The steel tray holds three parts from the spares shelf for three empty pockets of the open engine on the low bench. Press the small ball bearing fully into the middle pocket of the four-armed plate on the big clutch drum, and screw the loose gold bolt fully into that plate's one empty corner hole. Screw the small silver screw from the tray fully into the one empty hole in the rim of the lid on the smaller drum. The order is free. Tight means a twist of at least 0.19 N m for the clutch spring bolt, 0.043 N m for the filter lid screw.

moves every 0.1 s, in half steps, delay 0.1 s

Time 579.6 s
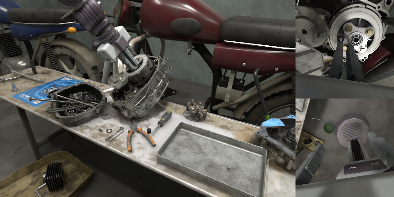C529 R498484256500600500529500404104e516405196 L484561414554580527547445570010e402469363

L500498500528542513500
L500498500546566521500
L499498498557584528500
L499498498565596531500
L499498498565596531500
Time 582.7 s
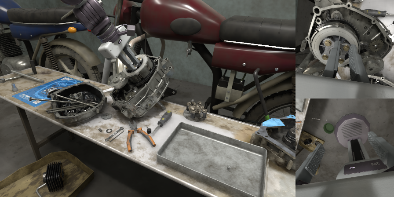C529 R498484256500600500529500404104e516405196 L485560413554580527458553426021e403468363

L486446439490484495500e459466483
L511462415481470494497e479482491
L538490407473458497500e513510506
L559522407467450502500e546548521
L575538414465446503500
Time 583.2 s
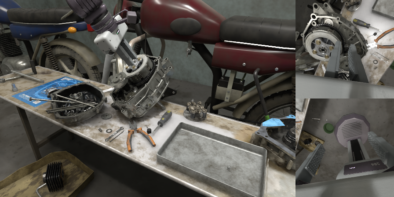C529 R498484255500600500529500404104e516405196 L487552397550582527477543412018e398462361

L576544418465444505500
L578546417464444507500
L576544418464444507500
L576544418466444506500
L576546418469442508500
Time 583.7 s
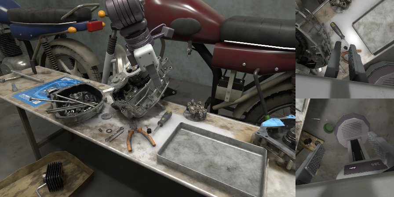C529 R498484256500600500529500404104e516405196 L506564377535591521521514403018e420481366

L576546418471442509500
L575546416474440510500e641544471
L575544416477438513500e642522463
L575542421482436513500e643506455
L574544419482436515500e641502443
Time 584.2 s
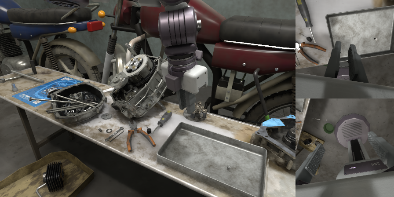C529 R498484256500600500529500404104e516405196 L525575358519598512565497424018e452494362

L573542421484436515500e637496431
L574542419482436515500e632494418
L570544425483440513500e623496411
L563552434486446509500
L544552453491456505500
